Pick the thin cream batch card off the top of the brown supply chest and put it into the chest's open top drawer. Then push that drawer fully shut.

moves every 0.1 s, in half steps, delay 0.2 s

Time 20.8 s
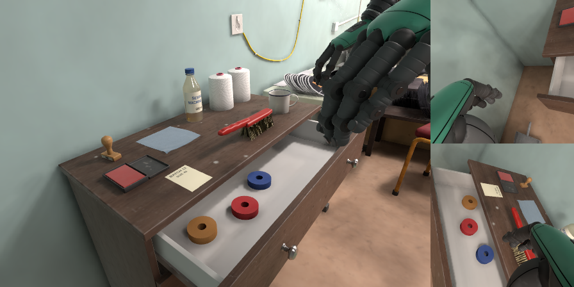C527 R579543415500600501400500493096t515488623i521606624m504606625r487607622l472604602e661435411 L541527310501600500600499507096t515512623i521394624m504394625r487393622l472396602e592498232

hold
R497498500
R490496501501500502500
R479490503505500506500
R463482505508498509500
R444474505509498513500
R429468503513498518500
R416462498514498522500
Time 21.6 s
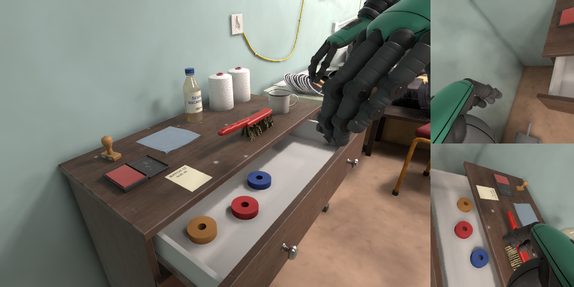C527 R572540416495600505400496492096t515488623i521606624m504606625r487607622l472604602e658434411 L541527310501600500600499507096t515512623i521394624m504394625r487393622l472396602e592498232

R404454492515498524500
R394450483515498527500e447498493
R384446472513498531500e442504494
R381446462513500534500e438508492
R381444449510500533500e434510490
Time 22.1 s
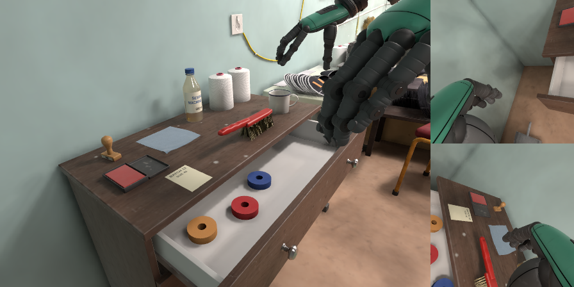C527 R550530415477596516403479489096t515488623i521606624m504606625r487607622l472604602e647432408 L541527310501600500600499507096t515512623i521394624m504394625r487393622l472396602e592498232

R383446439507502533500e431516490
R389448431504506533500e431520490
R399454428500510531500e431528490
R409458427496512529500e434534490
R422466430494516526500e437538491
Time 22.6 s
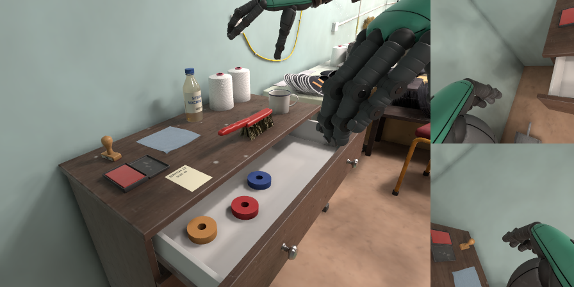C527 R515514399450583524414451489096t515488623i521606624m504606625r487607622l472604602e625436404 L541527310501600500600499507096t515512623i521394624m504394625r487393622l472396602e592498232

R434476435490518522500e440542491
R446484443487520516500e445544491
R460492453485522510500e451546492
R470500462484524506500e457546492
R478508468484524503500e461544491
